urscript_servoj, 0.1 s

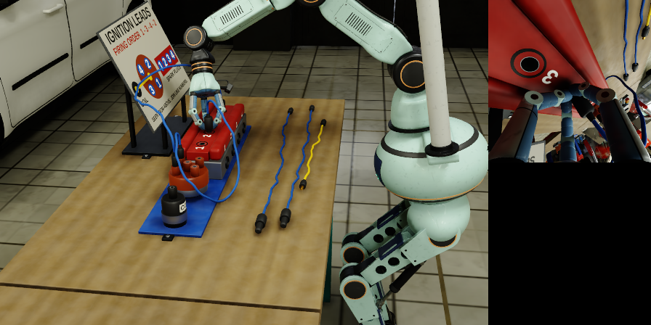R joints -7 35 75 33 70 -116, 525 201 99, -17 51 -85, -28 80 53, 3, tips 0 -4 141, 12 0 143, -12 1 143. Torso joints 210. Base. Camera 130 1872 770, 16 -89 -42, -99 -16 -3
servoj([-0.1272, 0.6056, 1.3176, 0.5672, 1.2185, -2.0278])
rq_move(250)
set_thumb([0.000, -0.004, 0.141])
set_index([0.012, 0.000, 0.143])
set_middle([-0.012, 0.001, 0.143])
set_torso([0.210])
set_base([0.000, 0.000, 0.0000])

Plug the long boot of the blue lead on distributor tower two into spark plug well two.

servoj([-0.1303, 0.6001, 1.3195, 0.5670, 1.2212, -2.0234])
set_thumb([0.000, -0.010, 0.144])
set_index([0.008, 0.005, 0.143])
set_middle([-0.008, 0.004, 0.143])
set_base([0.000, 0.000, -0.0003])
